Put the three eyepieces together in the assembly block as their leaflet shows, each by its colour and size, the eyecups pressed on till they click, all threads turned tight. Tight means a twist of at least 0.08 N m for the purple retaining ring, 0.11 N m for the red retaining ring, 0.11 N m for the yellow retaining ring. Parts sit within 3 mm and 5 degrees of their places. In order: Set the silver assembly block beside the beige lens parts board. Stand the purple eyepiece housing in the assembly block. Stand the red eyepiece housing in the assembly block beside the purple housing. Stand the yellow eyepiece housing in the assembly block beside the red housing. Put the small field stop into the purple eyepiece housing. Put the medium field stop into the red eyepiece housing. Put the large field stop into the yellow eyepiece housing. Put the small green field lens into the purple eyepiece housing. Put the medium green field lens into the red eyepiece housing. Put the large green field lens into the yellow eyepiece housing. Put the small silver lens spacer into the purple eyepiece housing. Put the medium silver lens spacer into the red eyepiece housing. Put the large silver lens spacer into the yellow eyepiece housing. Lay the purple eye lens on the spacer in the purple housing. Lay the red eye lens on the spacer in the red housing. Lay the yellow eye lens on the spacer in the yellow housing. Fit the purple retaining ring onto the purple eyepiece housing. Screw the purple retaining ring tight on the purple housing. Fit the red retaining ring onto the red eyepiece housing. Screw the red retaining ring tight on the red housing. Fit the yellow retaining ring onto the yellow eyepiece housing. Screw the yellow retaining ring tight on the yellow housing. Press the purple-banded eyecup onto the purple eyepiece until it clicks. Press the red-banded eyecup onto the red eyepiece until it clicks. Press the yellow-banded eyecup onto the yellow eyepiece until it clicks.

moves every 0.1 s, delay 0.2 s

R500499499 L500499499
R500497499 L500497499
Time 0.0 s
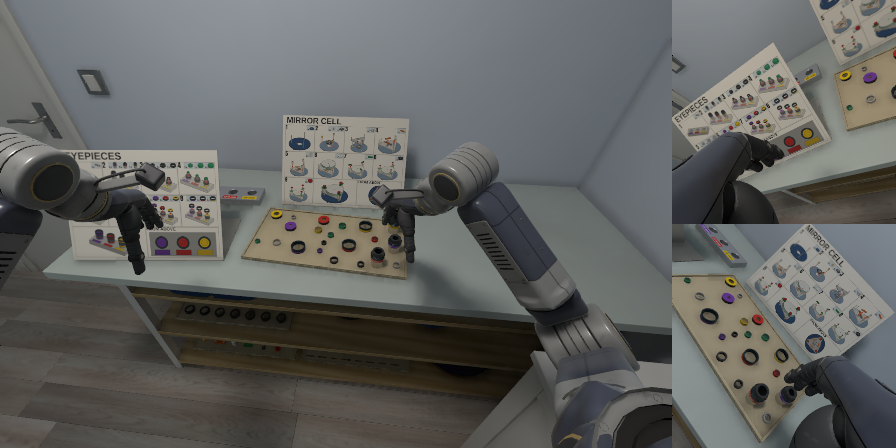C540 R533602364500600500476500597096t515488623i521606624m504606625r487607622l472604602e589600305 L418589345500600500524500403096t515512623i521394624m504394625r487393622l472396602e387584268

R500492499e500492500 L500492499e500492501
R500485499e500485500 L501485498e500485500
R501478498e499480501 L501478498e501480501
R501473498e499476503 L500473498e501477503
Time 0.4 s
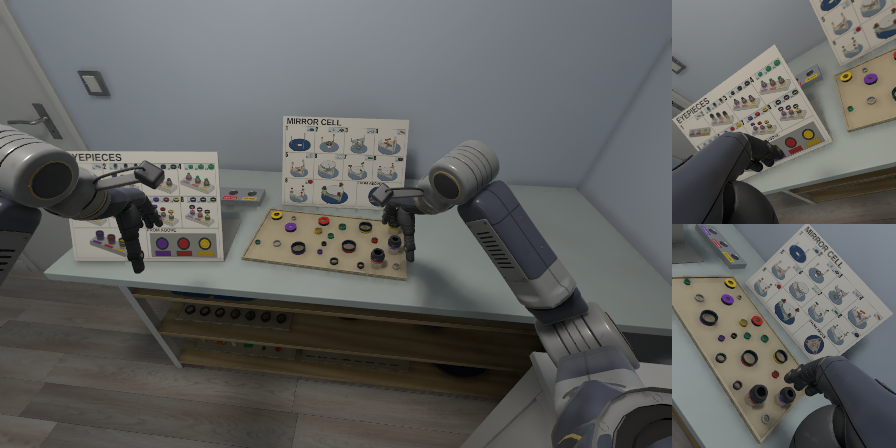C540 R533602364500600500476500597096t515488623i521606624m504606625r487607622l472604602e590600305 L418589345500600500524500403096t515512623i521394624m504394625r487393622l472396602e387583267

R500475499e499477502 L500475499e501477502
R500478499e499479501 L500479499e500479501
R500480499e499480500 L500480499e500480500
R500479499e499479500 L500479499e501480501
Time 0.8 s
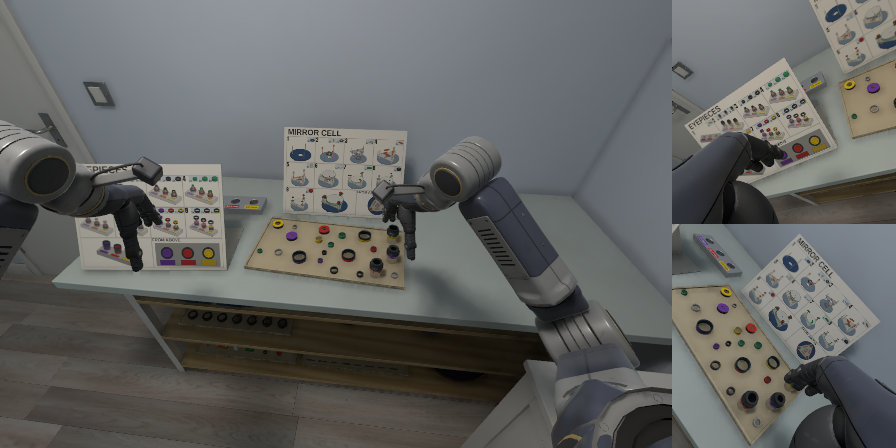C540 R533600364500600500476500597096t515488623i521606624m504606625r487607622l472604602e589599306 L418587345500600500524500403096t515512623i521394624m504394625r487393622l472396602e387583268

R500478499e499478500 L500478499e501479501
R500479499e500479500 L501478499e500478500
R500480499e500480500 L501479499e500479500
R500483499e500482499 L500483499e500482499
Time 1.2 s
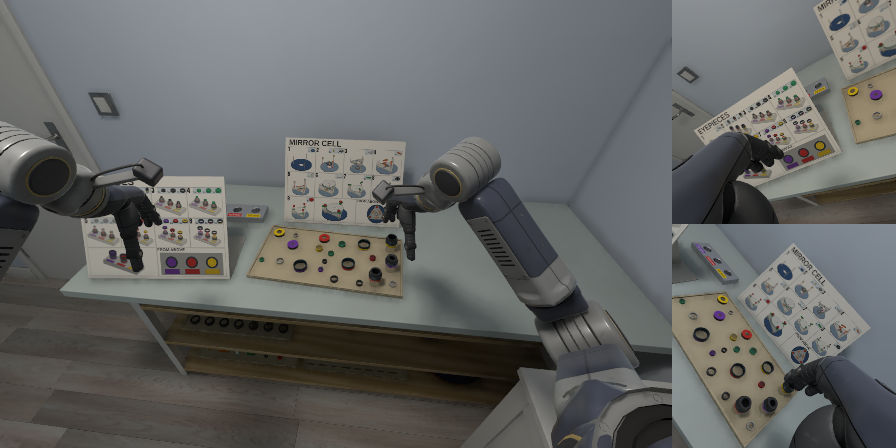C540 R533601364500600500476500597096t515488623i521606624m504606625r487607622l472604602e589599306 L418588345500600500524500403096t515512623i521394624m504394625r487393622l472396602e388583268

R500489499e500487498 L500489499e500488498
hold
hold
hold
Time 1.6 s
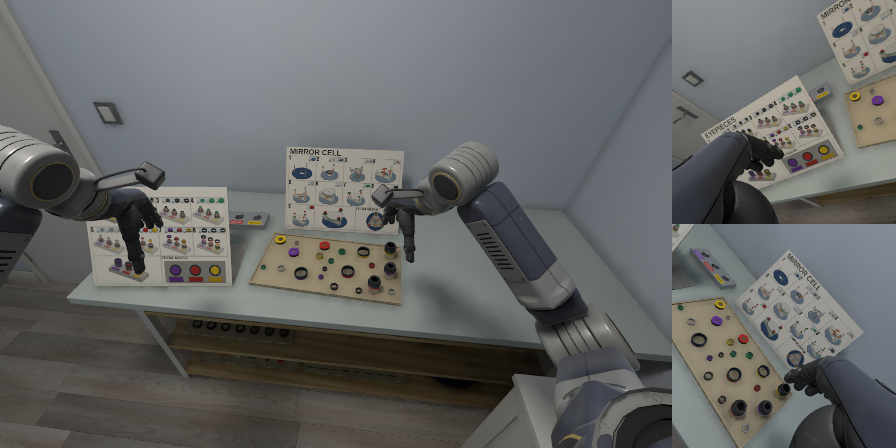C540 R533602364500600500476500597096t515488623i521606624m504606625r487607622l472604602e590601305 L418589345500600500524500403096t515512623i521394624m504394625r487393622l472396602e387584268

hold
L500499498
L500499498 B501501499
B505504496
B511509490
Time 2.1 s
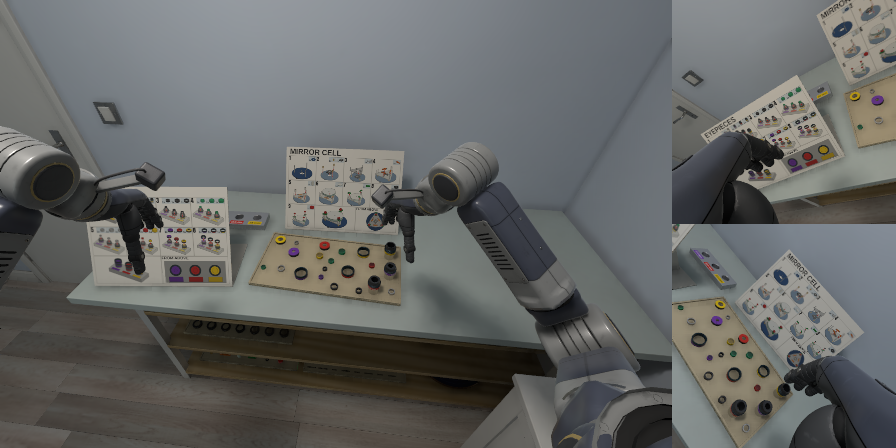C540 R533602364500600500476500597096t515488623i521606624m504606625r487607622l472604602e589600305 L418589345500600500524500403096t515512623i521394624m504394625r487393622l472396602e387584268

B518515484
R497500501 B525520479
B531525474
B537529469
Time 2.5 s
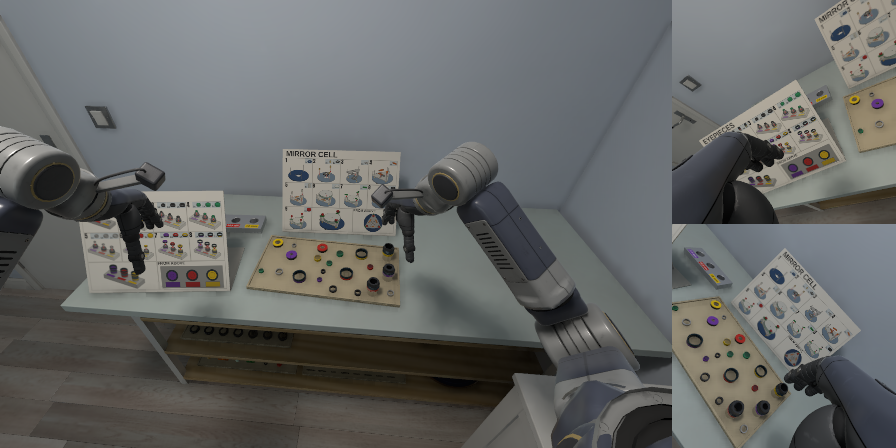C540 R532602365499600500476500597096t515488623i521606624m504606625r487607622l472604602e587600306 L417589346500600500524500403096t515512623i521394624m504394625r487393622l472396602e385584271

B541532465
B545535462
B549537459
B552539456
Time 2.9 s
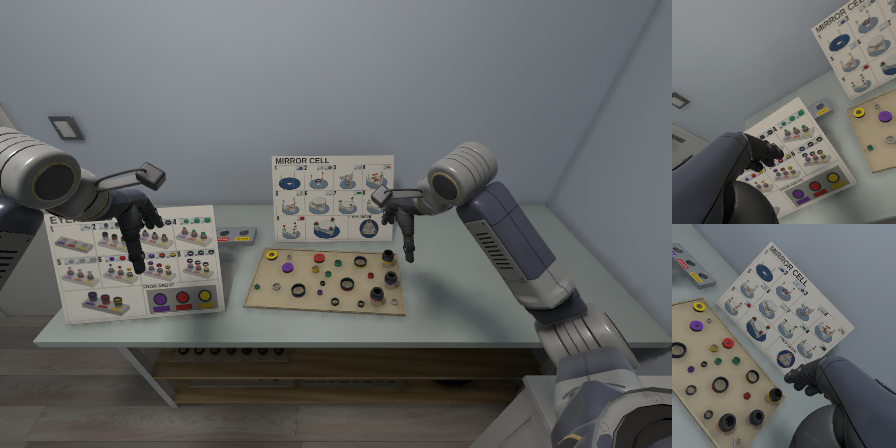C540 R533602365500600500476500597096t515488623i521606624m504606625r487607622l472604602e588600306 L418589345500600500524500403096t515512623i521394624m504394625r487393622l472396602e385584272

B554541455
B555542454
B555542454
B554541454
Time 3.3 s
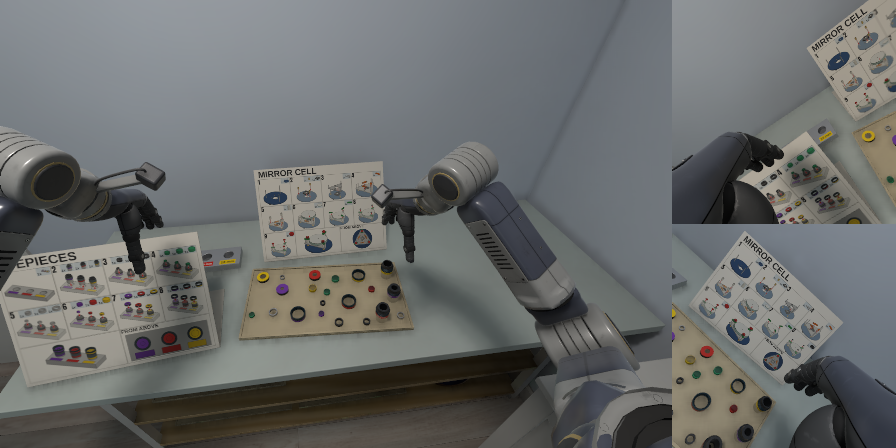C540 R533602365500600500476500597096t515488623i521606624m504606625r487607622l472604602e588600306 L418589345500600500524500403096t515512623i521394624m504394625r487393622l472396602e385584272

B552540455
B550539457
B547536461
B543533464
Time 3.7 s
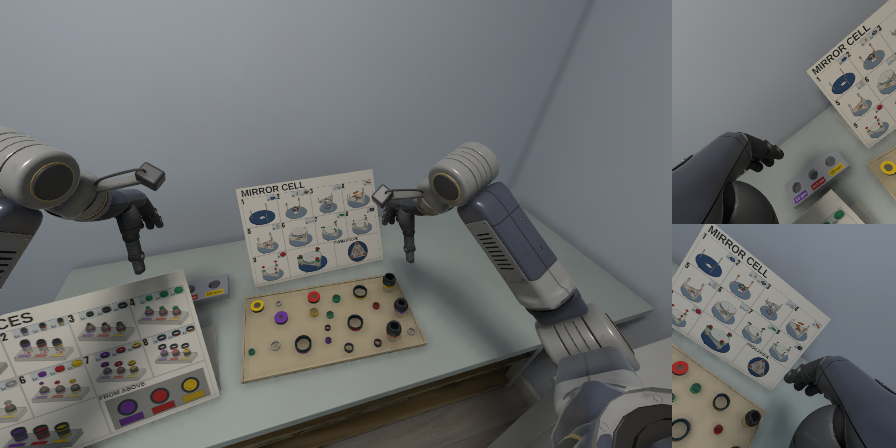C540 R533602364500600500476500597096t515488623i521606624m504606625r487607622l472604602e589600305 L418589345500600500524500403096t515512623i521394624m504394625r487393622l472396602e386584271

B538529468
B532526472
B526521477
B520516482
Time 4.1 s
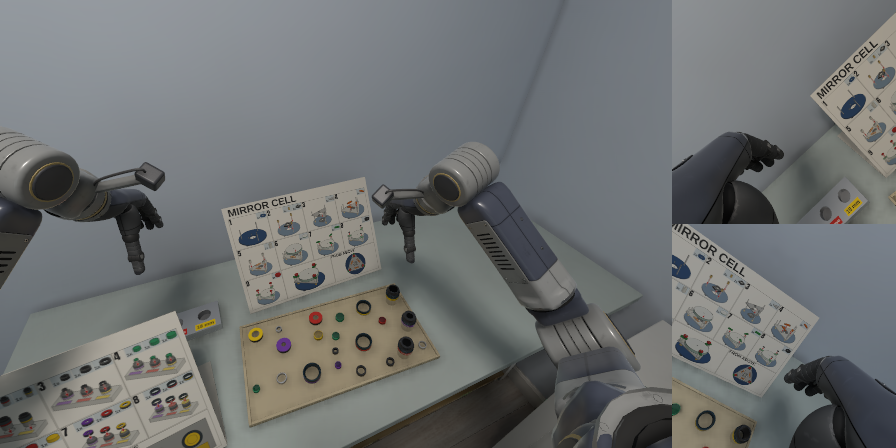C540 R533602364500600500476500597096t515488623i521606624m504606625r487607622l472604602e590600304 L418589345500600500524500403096t515512623i521394624m504394625r487393622l472396602e387584269

B514511488
B507506494
hold
hold
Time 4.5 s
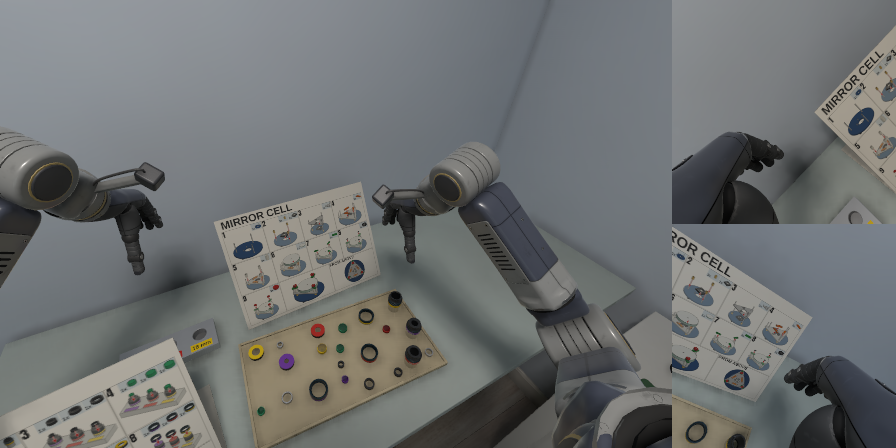C540 R533602364500600500476500597096t515488623i521606624m504606625r487607622l472604602e590600304 L418589344500600500524500403096t515512623i521394624m504394625r487393622l472396602e388584267

hold
Rr500499500
Ri501500500m501500500r500480501l501492504
Ri502500500m502500500r501448487l503463506
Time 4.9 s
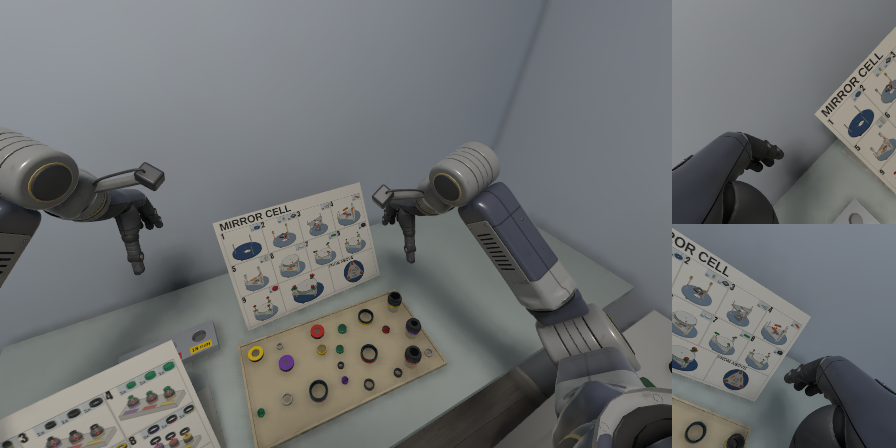C540 R533602364500600500476500597096t515488623i521606624m504606625r487607622l472604602e589600305 L418589345500600500524500403096t515512623i521394624m504394625r487393622l472396602e387584268

Rr502437457l507439486
Ri502500500r502456447l507444457
Rr502484459l505472452
Rr501498486l501496470
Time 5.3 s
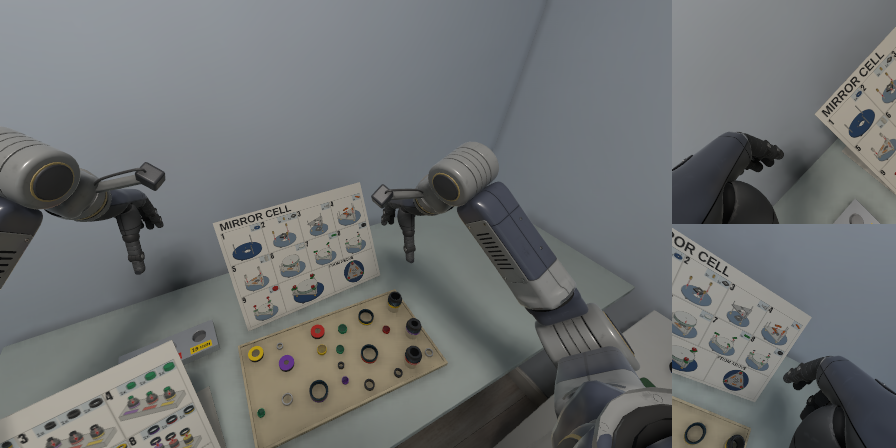C540 R533602364500600500476500597096t515488623i523605624m506606625r489546596l475553601e590600305 L418589345500600500524500403096t515512623i521394624m504394625r487393622l472396602e388584267

Rr500500498l500501493
Rr500500498l500500498 B501501501
Rr500501496 B504506511
B507514528
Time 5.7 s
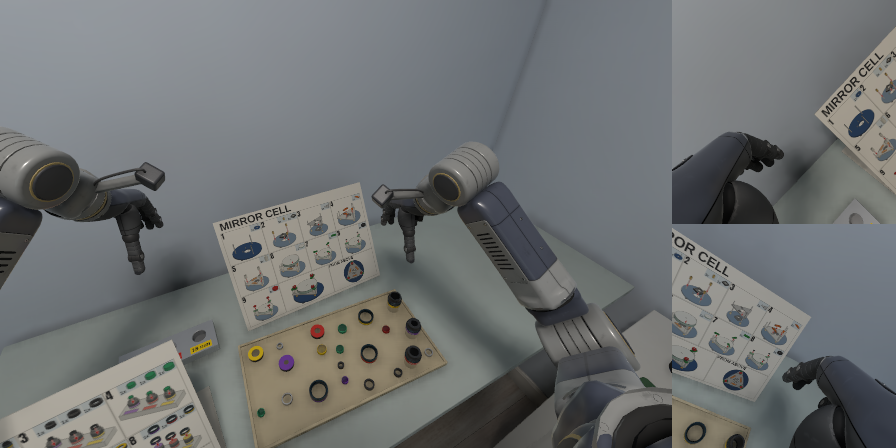C540 R533602364500600500476500597096t515488623i524605624m506606625r490540570l479539562e589600305 L418589345500600500524500403096t515512623i521394624m504394625r487393622l472396602e387584268

B511522544
B513525551
B512523548
B508517534
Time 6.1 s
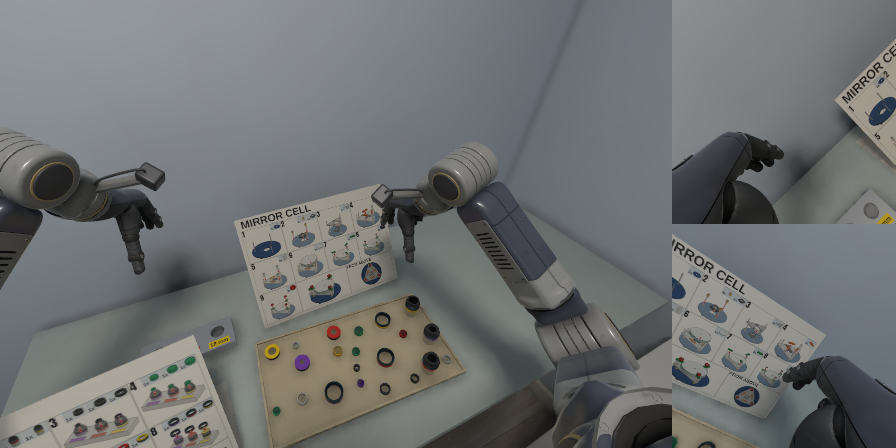C540 R532602365499600500476500597096t515488623i524605624m506606625r490540566l479539560e584600308 L417589345499600500524500403096t515512623i521394624m504394625r487393622l472396602e383584265

B503507515
hold
hold
hold
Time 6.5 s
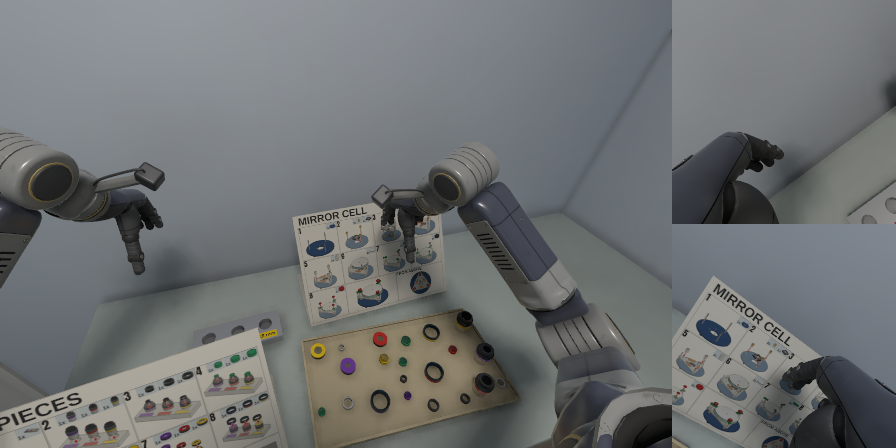C540 R534602364501600500476500597096t515488623i524605624m506606625r490540566l479539560e593600304 L419590345501600500524500403096t515512623i521394624m504394625r487393622l472396602e391584267

hold
hold
hold
hold
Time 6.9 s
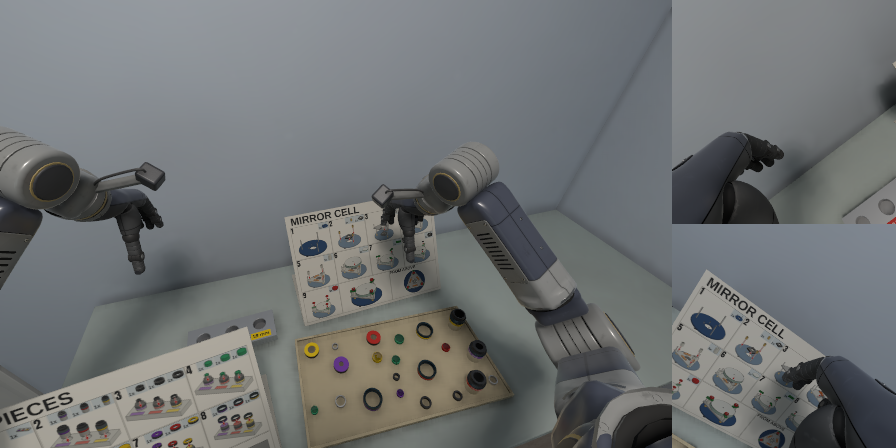C540 R532602364500600500476500597096t515488623i524605624m506606625r490540566l479539560e589600305 L417589345500600500524500403096t515512623i521394624m504394625r487393622l472396602e387584267

hold
hold
R491505497499500503500
R478512495499499505500
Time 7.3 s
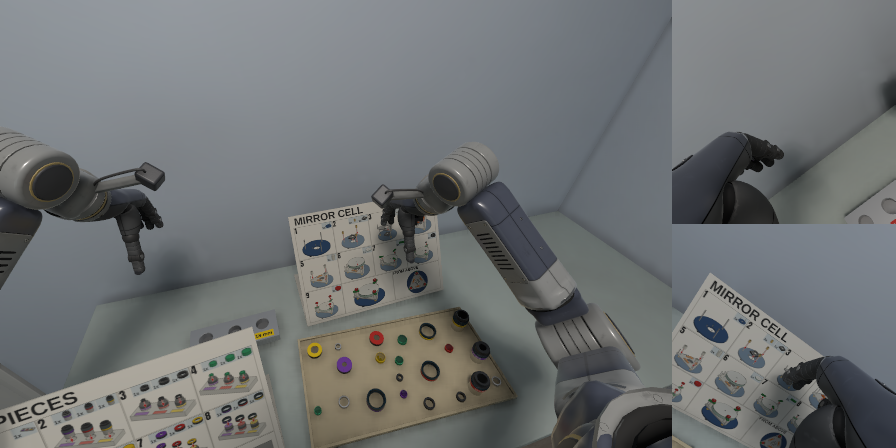C540 R533602364500600500476500597096t515488623i524605624m506606625r490540566l479539560e590600305 L418589345500600500524500403096t515512623i521394624m504394625r487393622l472396602e387584268

R466518493499499506500
R459522491499499506500
R456525490498499506500e481516500
R455525490499499507500e480514500
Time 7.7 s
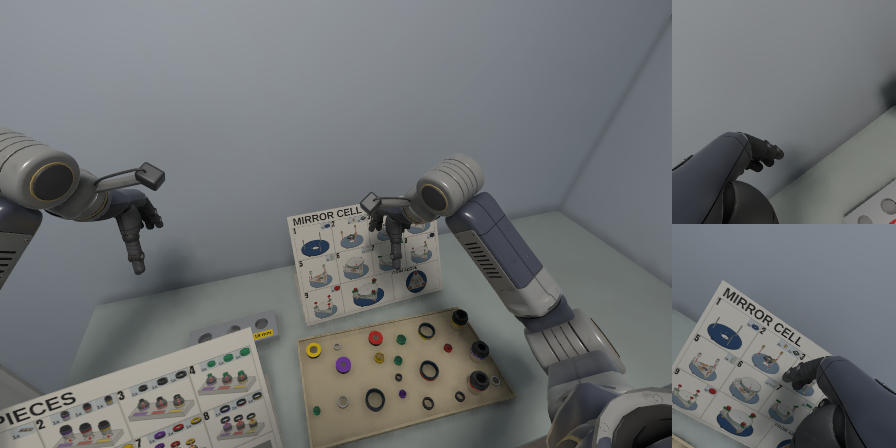C540 R522608362492600498475500597096t515488623i524605624m506606625r490540566l479539560e583607304 L418589345500600500524500403096t515512623i521394624m504394625r487393622l472396602e387584267

R455525491499499507500e479515499
R455526492498499507500e478514499
R454526493498499506500e477512499
R454525494499499506500e477511499
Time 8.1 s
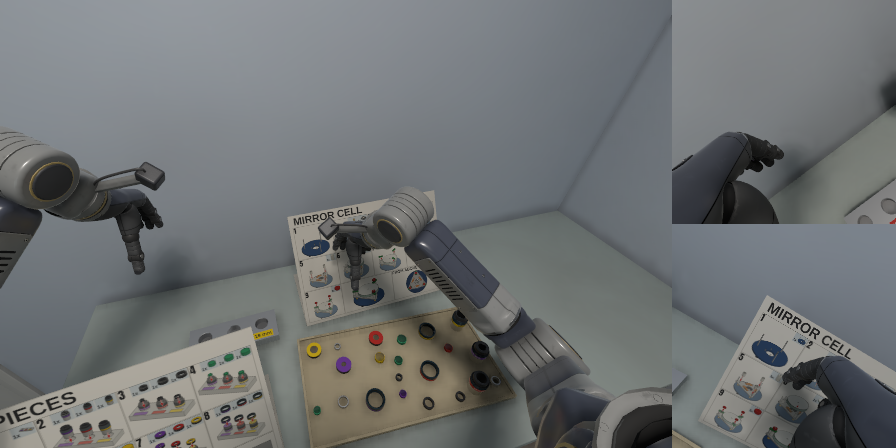C540 R501619358483598495473500596096t515488623i524605624m506606625r490540566l479539560e574613304 L418589345500600500524500403096t515512623i521394624m504394625r487393622l472396602e387584268

R454525496499499507500e477509499
R455526498499499507500e477508500
R455526499499499507500e477506501
R455525500498499507500e476503502
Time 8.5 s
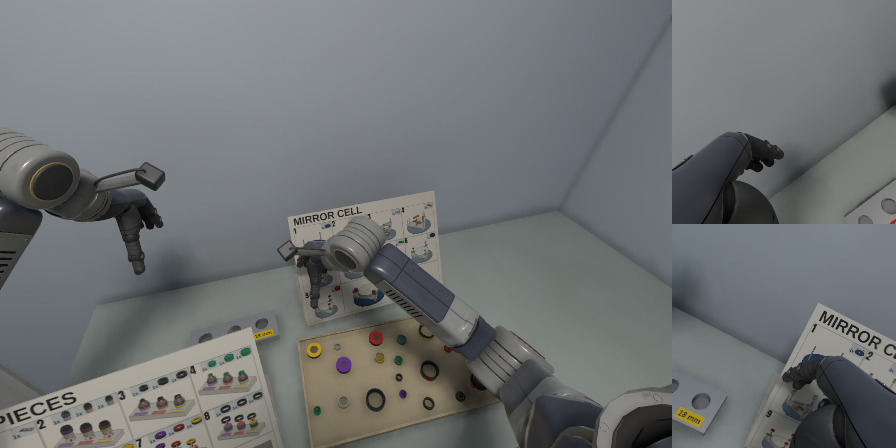C540 R480631356474596492471500596096t515488623i524605624m506606625r490540566l479539560e564617304 L418589345500600500524500403096t515512623i521394624m504394625r487393622l472396602e388584267

R455526501498499507500e475502502
R457527502499499506500e474501503
R460528502e474499503
R464527502e473496504
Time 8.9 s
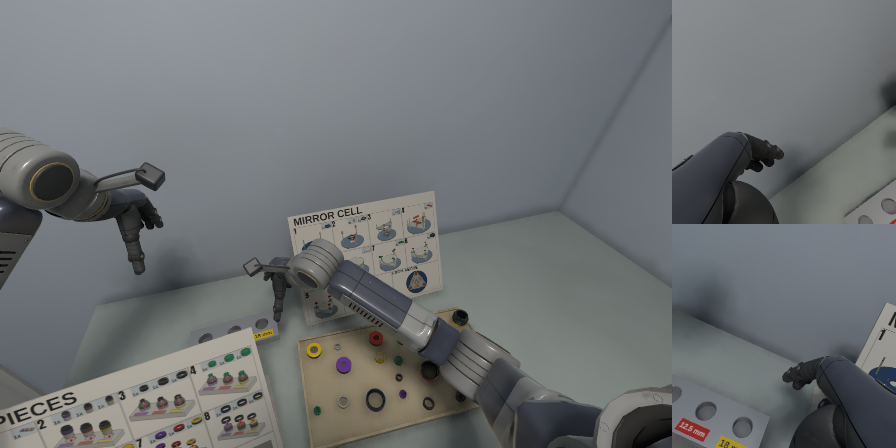C540 R460643356465593488469501595096t515488623i524605624m506606625r490540566l479539560e553618305 L418589345500600500524500403096t515512623i521394624m504394625r487393622l472396602e388584267

R472526501501500501500
R481524500
R490520499
R496515499
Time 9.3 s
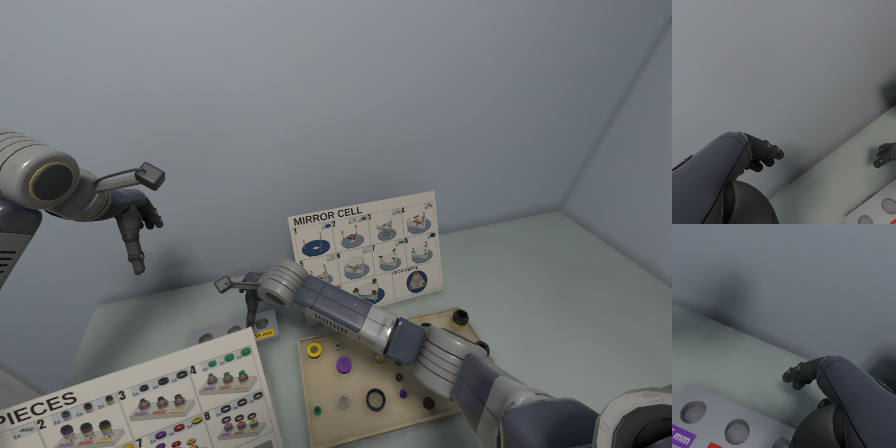C540 R445656357463592488468500595096t515488623i524605624m506606625r490540566l479539560e544617305 L418589345500600500524500403096t515512623i521394624m504394625r487393622l472396602e388584267

R500508499
hold
hold
hold
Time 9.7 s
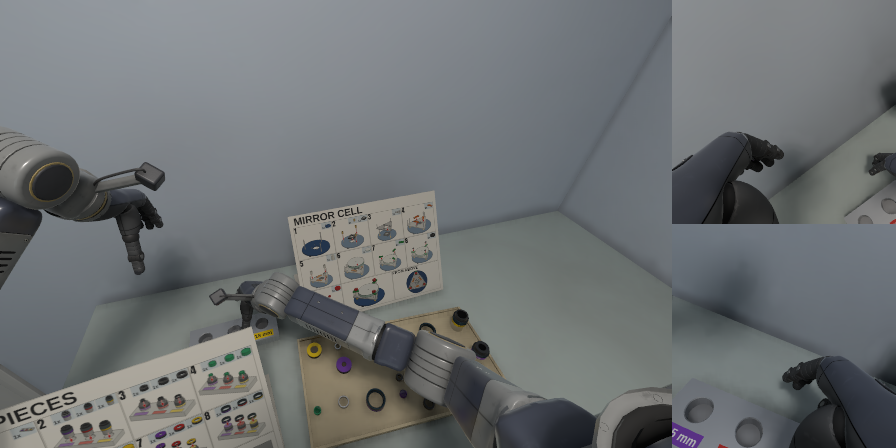C540 R443661357463592488469500595096t515488623i524605624m506606625r490540566l479539560e542618304 L418589345500600500524500403096t515512623i521394624m504394625r487393622l472396602e388584267

hold
hold
R501498499
hold
R501498499
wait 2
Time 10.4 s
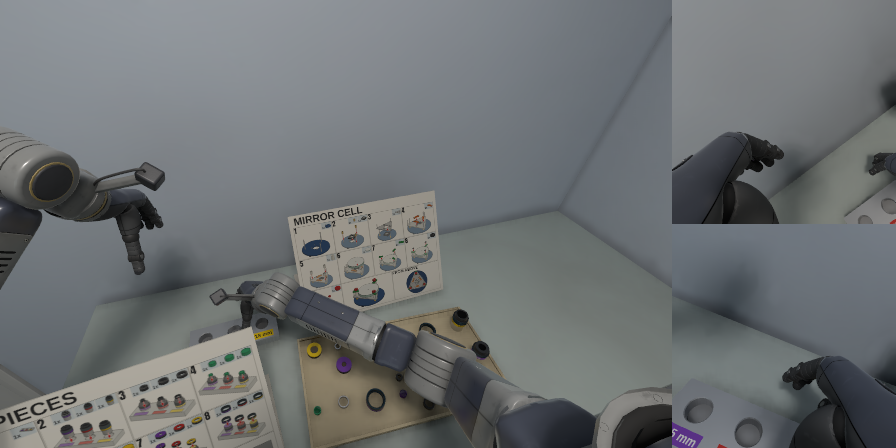C540 R443661357463592488469500595096t515488623i524605624m506606625r490540566l479539560e542618304 L418589345500600500524500403096t515512623i521394624m504394625r487393622l472396602e388584267

hold
R497509494t500504501i500496501m500498500l500500499
R492518491t500515504i499490503m500492501r500500498l500501498
R490522490t500505501i500496501m500497500r500500499l500500499
R491522492t500498500i500502500r500500501
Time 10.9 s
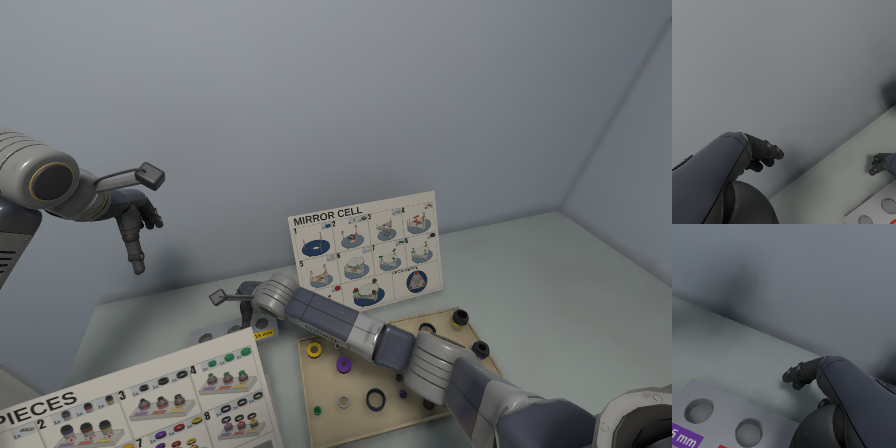C540 R441664355463592488469500595096t515490624i524603625m506605625r490540566l478539560e541619303 L418589345500600500524500403096t515512623i521394624m504394625r487393622l472396602e388584267

R493520494r500500501l501500501
R495515497
R498509498
R500505499
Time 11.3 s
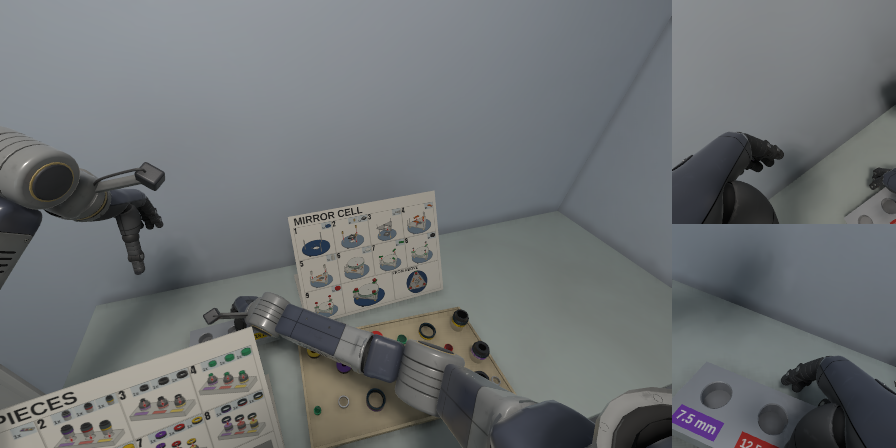C540 R437673353463592488469500595096t515491624i524603625m506603625r490540566l479539559e537620301 L418589345500600500524500403096t515512623i521394624m504394625r487393622l472396602e388584267

hold
hold
R501499499
hold
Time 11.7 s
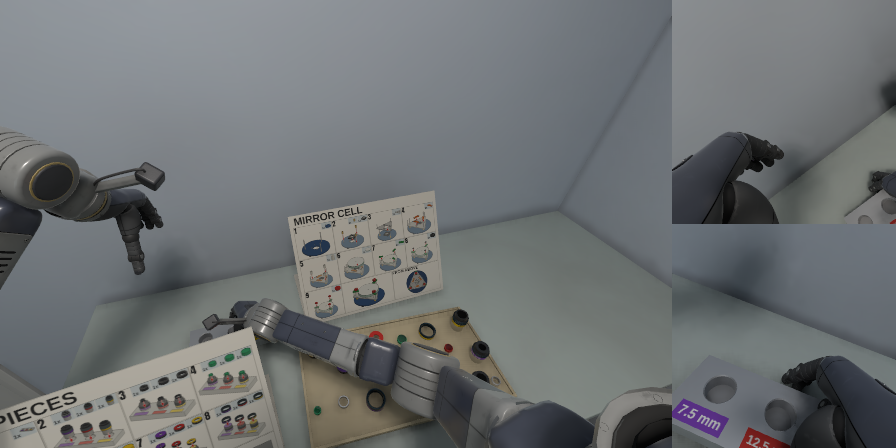C540 R437675353463592488469500595096t515490624i524603625m506603625r490540566l479539560e536620301 L418589345500600500524500403096t515512623i521394624m504394625r487393622l472396602e388584267

Rt500507501i500495500m500496500
Rt500508501m500495500
Ri500495500
Rt500504500i500495500m500495500
Rt500504500i500495500m500495500
Ri500495500m500495500
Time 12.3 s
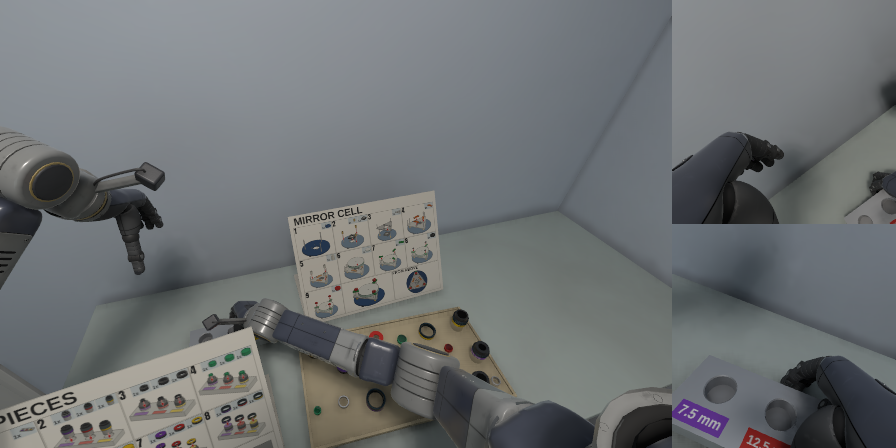C540 R437675353463592488469500595085t515498625i524597625m506598625r490540566l479539560e536620301 L418589345500600500524500403096t515512623i521394624m504394625r487393622l472396602e388584267

Rt500504500i500495500m501495500
Rt500499500i500499500m501495500
Rt500508501i500496501m500496500
Rt501529499i499486501m500487499r500500498l500500498
Rt503549492i498476499m499478497r500500497
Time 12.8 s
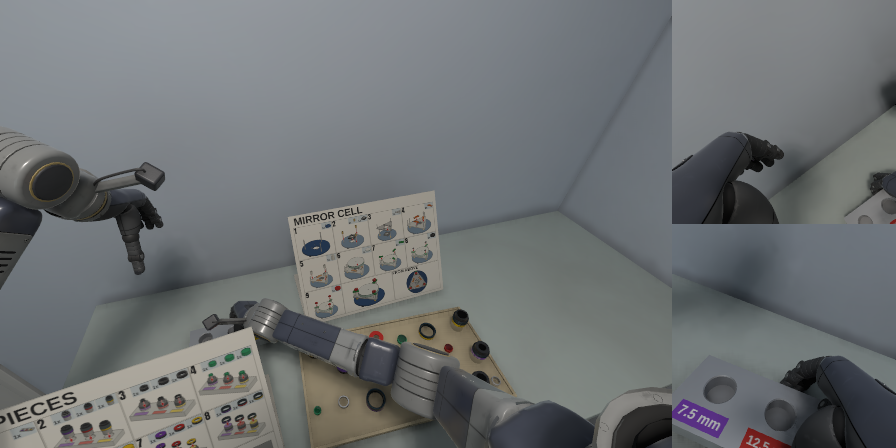C540 R437675353463592488469500595077t515500625i524593625m506592625r490540566l479539560e536620301 L418589345500600500524500403096t515512623i521394624m504394625r487393622l472396602e388584267

Rt504554488i498473498m499475495l501500497
Ri498472498m499474495r500500497
Rr500500497l501500497
hold
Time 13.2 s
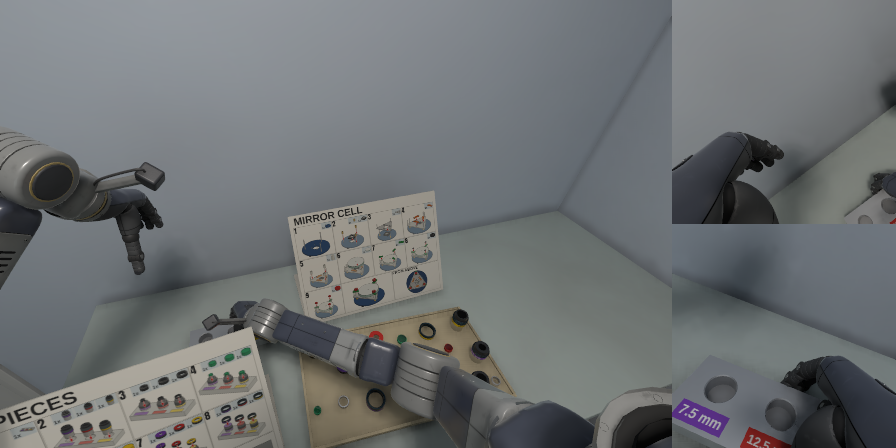C540 R437675352463592488469500595073t515503625i523592626m506592625r490540563l479539557e536620301 L418589345500600500524500403096t515512623i521394624m504394625r487393622l472396602e388584268

Rr500500497l500500498
Rl500500498
R501498500e500496504
R501495500r500501497l500501498
R502490500
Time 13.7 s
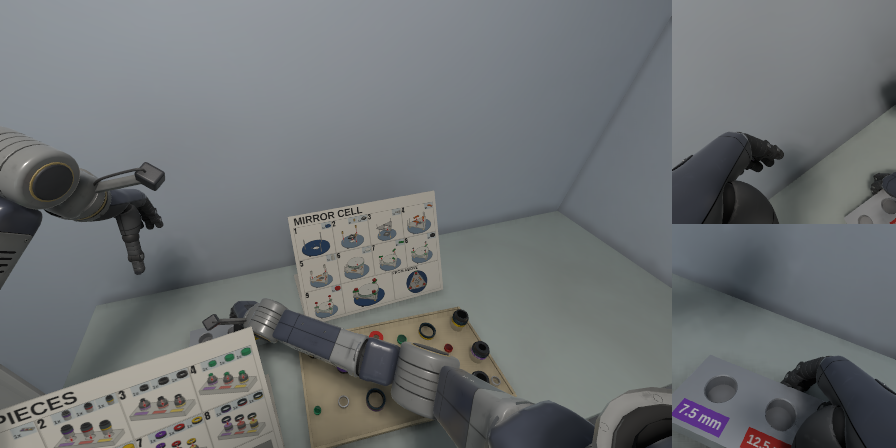C540 R437675353463592488469500595073t515503625i523592626m506592625r490540559l479539554e537620302 L418589345500600500524500403096t515512623i521394624m504394625r487393622l472396602e388584268

R504482503
R506477504500500501500
R506479503r499501499l500501499
hold
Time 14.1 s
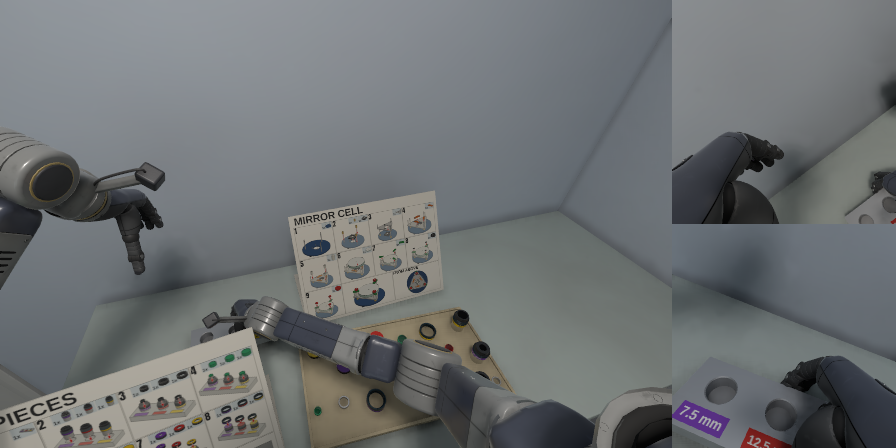C540 R438672353463592488469500595073t514504625i523592626m505592625r491541557l479540552e539619302 L418589345500600500524500403096t515512623i521394624m504394625r487393622l472396602e388584267

hold
hold
Rr500502499l500501500
hold
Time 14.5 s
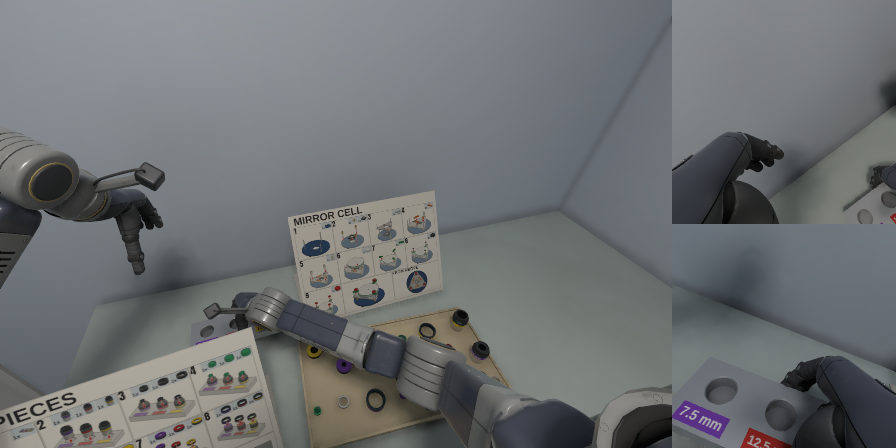C540 R439669354463592488469500595073t514504625i523592626m505592625r490542556l478541551e539619303 L418589345500600500524500403096t515512623i521394624m504394625r487393622l472396602e388584267

R504492501
R509486504
R513477505500498500500
R515467500500496500500
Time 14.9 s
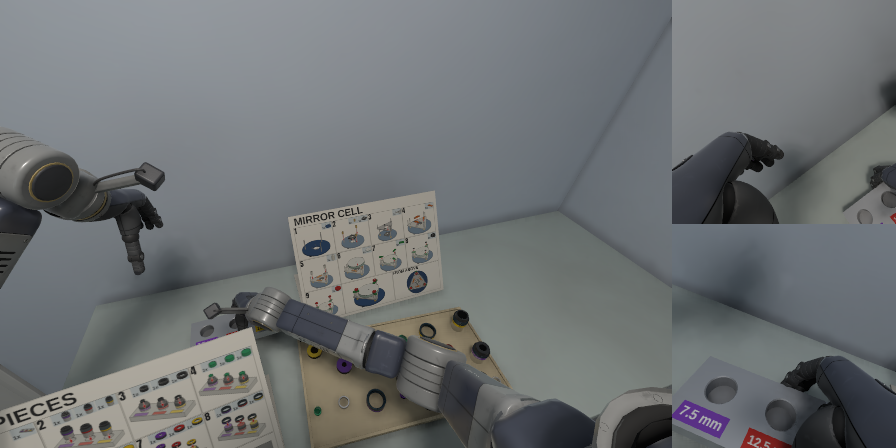C540 R439668354463592488469500595073t514504625i523592626m505592625r490543556l478542551e540619303 L418589345500600500524500403096t515512623i521394624m504394625r487393622l472396602e388584267

R515459494500494501500e516494508
R514455488500492501500e517493509
R515453485500491500500e516493508
R518455484500492500500e515493507
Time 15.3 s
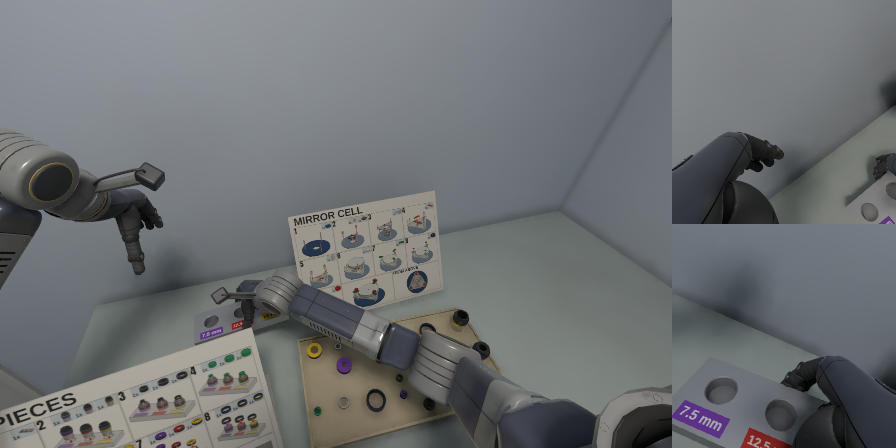C540 R445654354464592485463500593073t514504625i523592626m505592625r490543556l478542551e547617305 L418589345500600500524500403096t515512623i521394624m504394625r487393622l472396602e388584267

R525461487500495500500e519496503
R535471492e524501497
R544483497499502500500e527506490
R548493502499506500500e528511484
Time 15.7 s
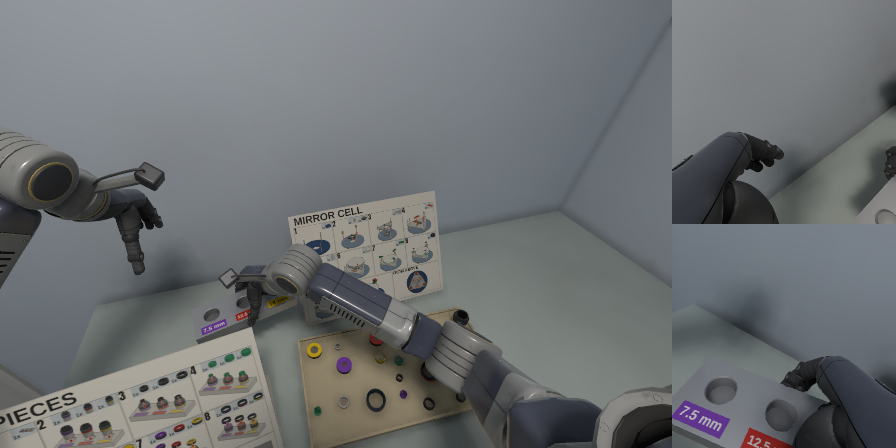C540 R454637348465592483454499589073t514504625i523592626m505592625r490543556l478542551e556617306 L418589345500600500524500403096t515512623i521394624m504394625r487393622l472396602e388584267

R548501505500508500500e526513479
R548504506500508500500e524513476
R547504506499508500500e521512475
R547504506499509500500e519511475
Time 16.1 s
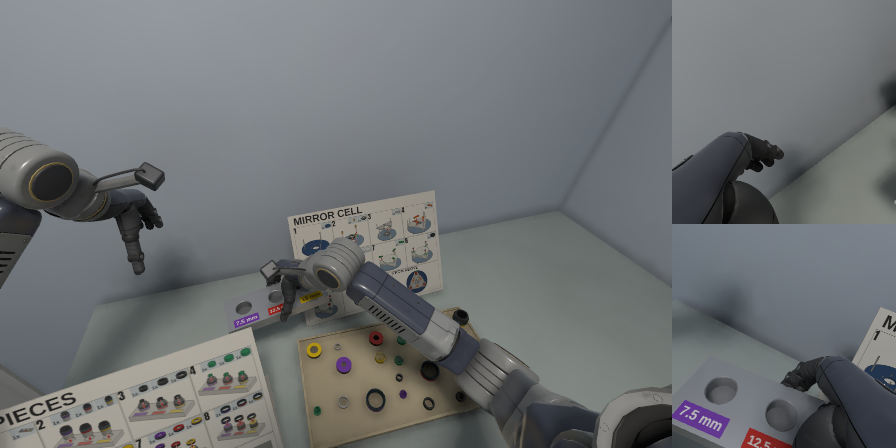C540 R474636350464592486462499593073t514504625i523592626m505592625r490543556l478542551e567623296 L418589345500600500524500403096t515512623i521394624m504394625r487393622l472396602e388584267

R547503506500509500500e517510475
R547503505500509500500t507552487e514509475
R547504505500509500500e511508476
R547504506500508499500e509507477
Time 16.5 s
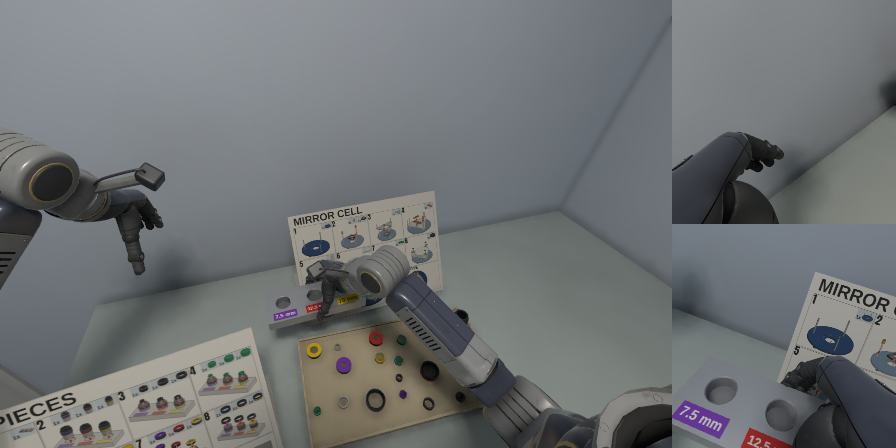C540 R495639354462592491475500597073t514504625i523592626m505592625r490543556l478542551e575628284 L418589345500600500524500403096t515512623i521394624m504394625r487393622l472396602e388584267

R547503506500508499500e507505479
R547503506500509500500e505504481
R547503506500509500500e504504483
R547503506500508500500e504503486
